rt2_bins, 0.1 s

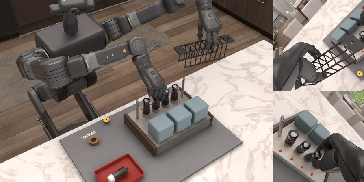R 538 78 144, 0 0 -100, 100 5 0, 14, tips 15 27 124, 16 67 126, 7 45 63, -10 43 56, -22 41 51. L 531 345 276, 0 0 -100, -95 30 0, 48, tips 16 -15 124, 24 -78 126, 6 -78 126, -10 -43 56, -22 -42 51. Base. Camera 1252 -612 1076, -57 47 -67, 64 77 -1

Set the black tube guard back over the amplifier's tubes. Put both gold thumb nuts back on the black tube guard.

0 128 128 128 128 128 128 215 128 127 128 128 130 128 128 128 128 128 128 128 128 128 128 128 128 128 128 128 128 167 128 128 128 128 128 128 128 128 128 128 128 128 128 128 128 128 128 128
